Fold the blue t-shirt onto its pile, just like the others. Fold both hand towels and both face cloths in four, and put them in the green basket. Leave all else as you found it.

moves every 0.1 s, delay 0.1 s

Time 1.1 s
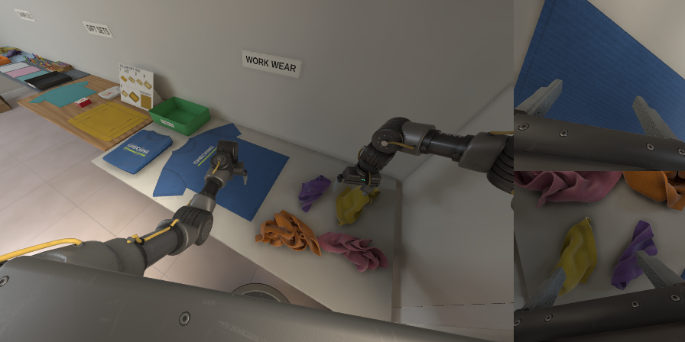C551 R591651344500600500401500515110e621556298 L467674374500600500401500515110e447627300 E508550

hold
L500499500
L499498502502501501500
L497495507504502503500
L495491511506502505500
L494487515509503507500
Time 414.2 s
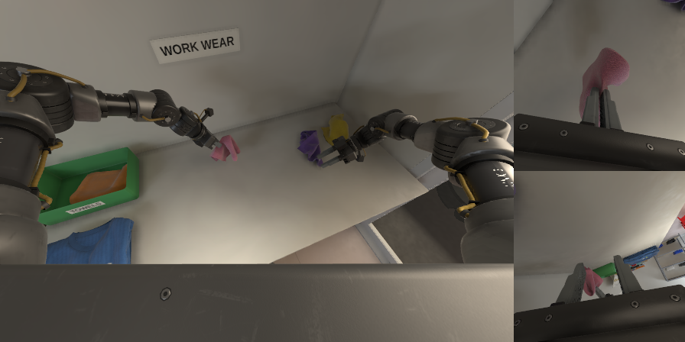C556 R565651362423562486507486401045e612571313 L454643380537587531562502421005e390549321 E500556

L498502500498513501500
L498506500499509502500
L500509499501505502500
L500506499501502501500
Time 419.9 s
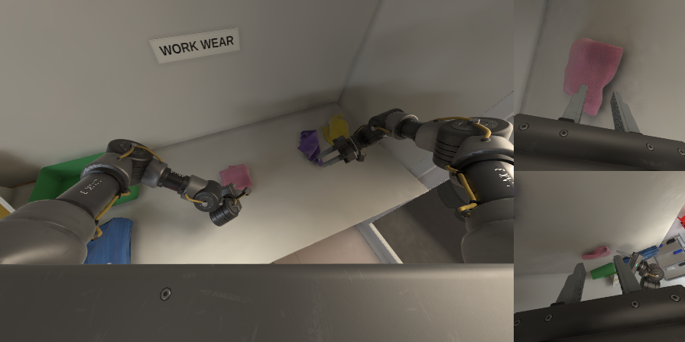C556 R565651362422562486507486401045e612571313 L472673340506570571534566433038e405595314 E500556

L502489500491505503500e478537467
L500490501492504503500e491538468
L498493502495502502503e501518486
Le508494509
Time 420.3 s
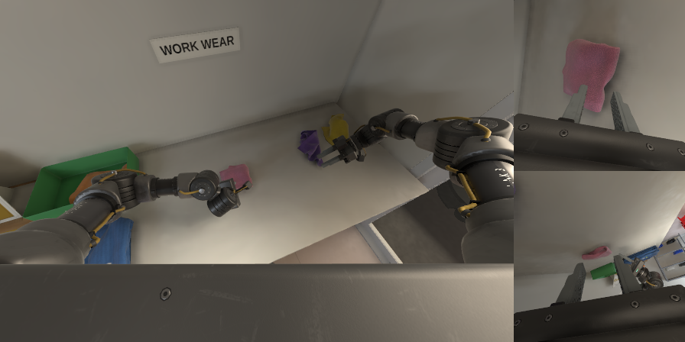C556 R565651362423562486507486401045e612571313 L471670339506578563528559424038e400608303 E500556

Le512480521
Le514477523
Le515475523
Le517473522
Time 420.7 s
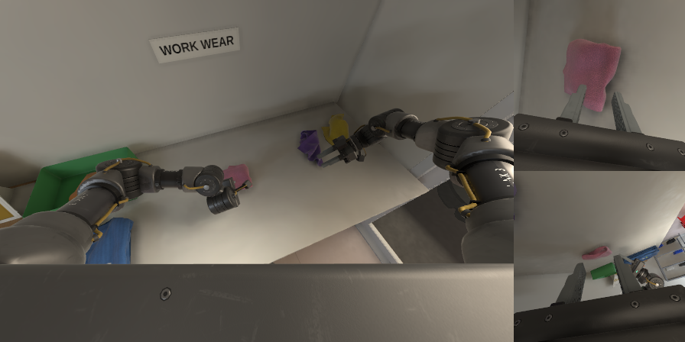C556 R565651362423562486507486401045e612570312 L472669340506577563527559424041e405599312 E500556

Le519471522
L500500500498501501500e520471520
L500496502493503503503e513475515
L499491503488505505504e505478511
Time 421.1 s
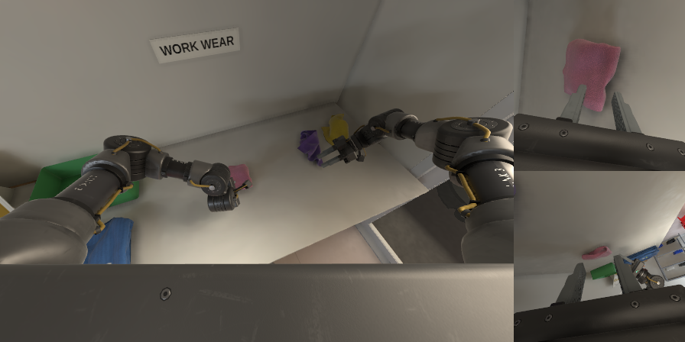C556 R565651362423562486507486401045e612571313 L471669340506580560525557422041e411588320 E500556

L500488503486506505500
L500488504485506506503
L500488507485506506500
L501488509486506506500e505473510
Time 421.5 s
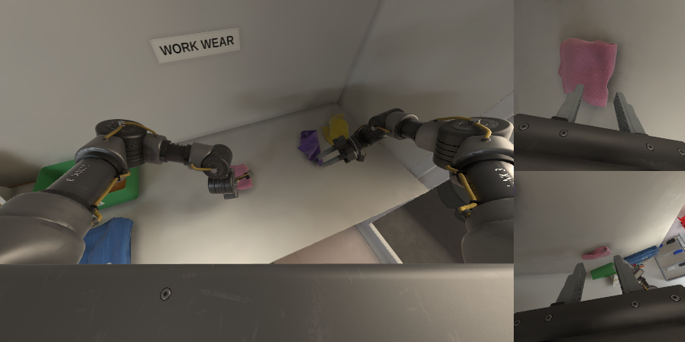C556 R565651362423562486507486401045e612570313 L472664342503591542514541410048e413578324 E500556

L501489511485507506500e509471510
L501490512486506505500e511475508
L501493509491504503500e508484505
L500497503497502501503
